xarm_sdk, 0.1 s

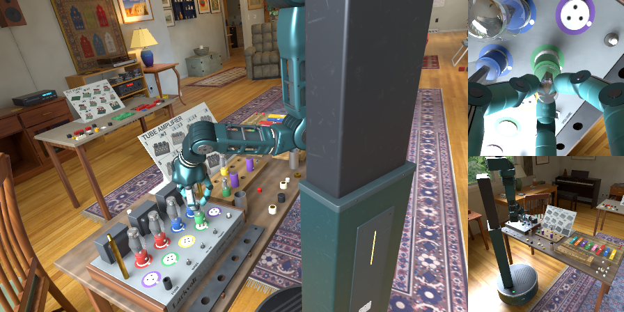R 209 266 146, 8 -2 -100, -87 -49 -6, 14, tips 0 -16 152, 15 9 152, -11 6 151. Base. Camera -458 447 627, 80 -39 -45, -49 -86 -12
arm.set_servo_cartesian([208.8, 266.1, 146.1, -176.7, -3.0, -60.9])
arm.set_gripper_position(78)
arm.move_thumb(0.0, -15.5, 152.2)
arm.move_index(14.9, 8.6, 152.4)
arm.move_middle(-10.8, 6.2, 151.4)
base.move(0.0, 0.0, 0.0)

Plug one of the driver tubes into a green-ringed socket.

arm.set_servo_cartesian([209.3, 266.4, 140.0, -176.8, -3.0, -61.0])
arm.set_gripper_position(65)
arm.move_thumb(0.0, 7.8, 138.9)
arm.move_index(-16.0, -7.4, 130.4)
arm.move_middle(14.3, -6.8, 133.4)
